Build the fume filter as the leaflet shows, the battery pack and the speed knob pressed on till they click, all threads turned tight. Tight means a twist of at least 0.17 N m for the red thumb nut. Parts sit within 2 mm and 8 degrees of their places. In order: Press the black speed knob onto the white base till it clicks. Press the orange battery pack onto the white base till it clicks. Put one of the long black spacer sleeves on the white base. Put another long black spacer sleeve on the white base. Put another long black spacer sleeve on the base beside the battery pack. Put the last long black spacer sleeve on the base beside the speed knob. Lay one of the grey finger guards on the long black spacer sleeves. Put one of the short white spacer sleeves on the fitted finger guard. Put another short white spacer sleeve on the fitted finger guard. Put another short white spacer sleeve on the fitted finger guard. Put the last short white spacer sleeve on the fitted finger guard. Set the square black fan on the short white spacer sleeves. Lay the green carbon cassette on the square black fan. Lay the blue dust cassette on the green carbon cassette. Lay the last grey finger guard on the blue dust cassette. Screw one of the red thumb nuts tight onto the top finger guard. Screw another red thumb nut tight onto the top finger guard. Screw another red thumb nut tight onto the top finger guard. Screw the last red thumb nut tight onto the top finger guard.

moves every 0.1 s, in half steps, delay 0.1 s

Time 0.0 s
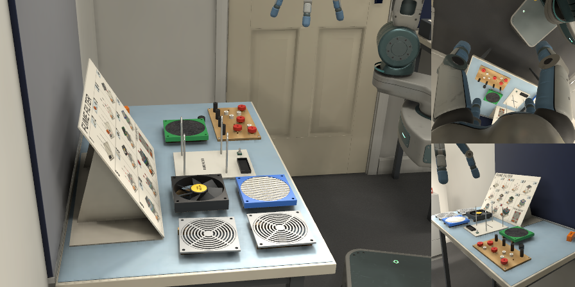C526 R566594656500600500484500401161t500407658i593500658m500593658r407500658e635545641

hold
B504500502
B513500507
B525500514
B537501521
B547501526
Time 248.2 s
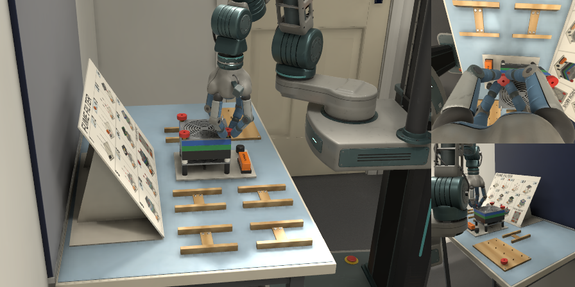C526 R509643562500600501425499566018t500482657i519500657m500519657r482500657e547549616

R500502500498620501500
R500502500500622500500
R499502498500614500500t500506497i489500495m500490495r510500495
R500502500500578500500t500502499i496500498m500497498r504500498
R500502500500536500500t500499500i501500500m500501500r499500500
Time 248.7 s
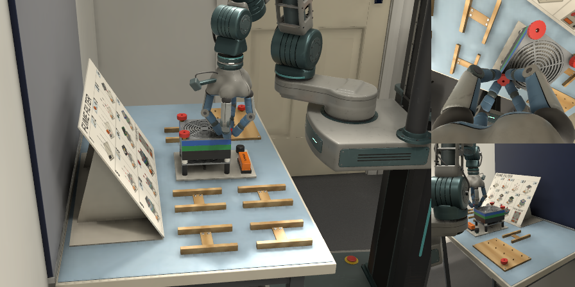C526 R509644562500600501525499597018t500482656i519500657m500519657r482500657e546549616

R500502500500508500500t500497500i503500500m500503500r497500500
R498500501500488500500t500496500i504500500m500504500r496500500
R498500501500446500500
R500500500500402500500i501500500r497500500
R500500500500382500500t500498500i501500500m500502500r497500500
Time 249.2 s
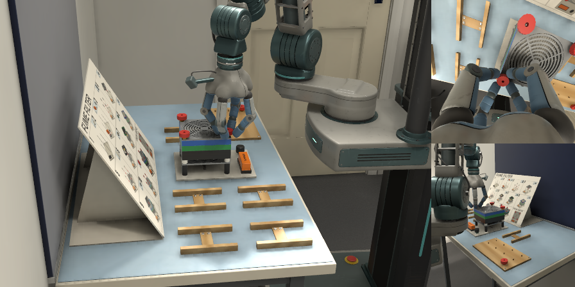C526 R509644562500600501525499597026t500477657i523500657m500523657r478500657e546549616

R500498500500378500500
R500498500500378500500t500498501i501500501m500502501
R500500500500378500500i501500501
R500500500500378500500
R500500500502378499500i501500500r499500500
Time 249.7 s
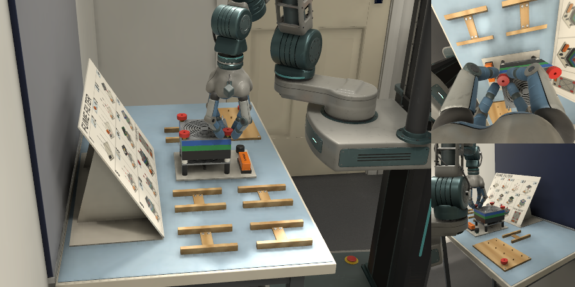C526 R509644562499600500432499574031t500475657i524500657m500525657r476500657e547548616

R500500500502378499500
R499500498500378500500e499508503
R500500500500378500500
R501500502502378499500
R500500500502378499500
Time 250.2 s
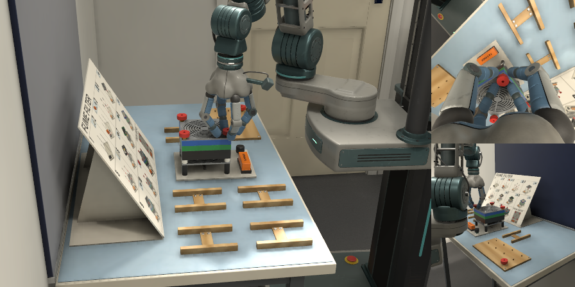C526 R509644562499600500408499460032t500475658i525500657m500526658r475500657e547549617

R500500500500380500500
R501500502500380500500
R500500500500378500500
R499500498502378499500
R500500500502378499500
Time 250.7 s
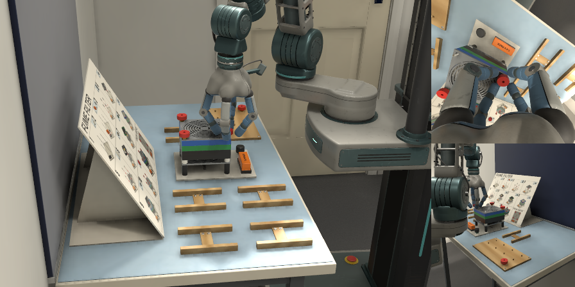C526 R509644562500600500485500401032t500475658i525500657m500526658r475500657e547549617

R500500500500378500500
R500500500500378500500
R500500500500380500500
R500500500500380500500
R500500500500378500500
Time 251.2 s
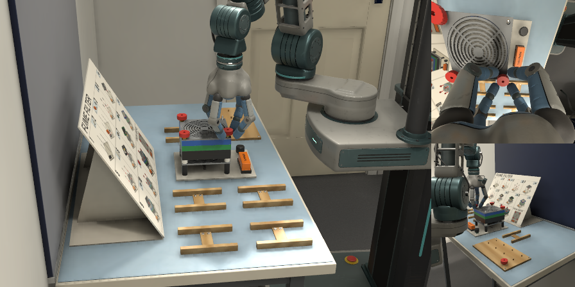C526 R509644562500600500588500453032t500475658i525500657m500526658r475500657e546549616

R500500500500378500500
R500500500500378500500
R500500500498386501500t500505500i495500500m500495500r504500500
R501500502498420501500
R501500502500460500500t500505500m500495500r504500500
